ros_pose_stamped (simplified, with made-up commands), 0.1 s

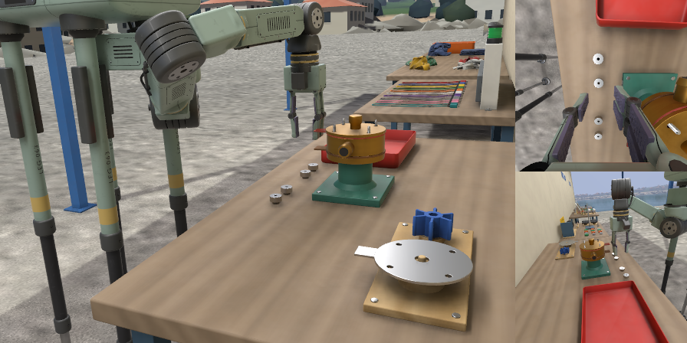R 534 70 119, 1 0 -100, 100 0 1, 42. Base. Camera 900 -967 350, -41 86 -29, 91 42 -5
pose: {position: {x: 0.5339, y: 0.0702, z: 0.1186}, orientation: {x: 0.707, y: 0.707, z: 0.003, w: 0.003}}
gripper: {position: 0.0418}
base: {forward: 0.0000, left: 0.0000, turn_left: 0.000}

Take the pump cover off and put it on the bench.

pose: {position: {x: 0.5514, y: 0.0621, z: 0.1714}, orientation: {x: 0.707, y: 0.707, z: 0.001, w: 0.002}}
base: {forward: 0.0001, left: 0.0000, turn_left: 0.000}
